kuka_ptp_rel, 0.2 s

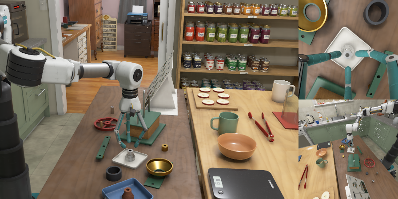R joints 77 51 -93 98 80 -79 -108, 589 -293 76, 0 0 -100, -91 41 0, 38, tips 0 -25 199, 22 13 199, -22 12 200. Torso joints 475. Base. Camera 564 -1395 700, 8 93 -37, 100 -8 3

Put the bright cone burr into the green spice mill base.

PTP_REL {A1 -0.80, A2 -0.51, A3 -0.22, A4 -0.96, A5 -0.52, A6 0.82, A7 -0.29}
GRIP(37.3)
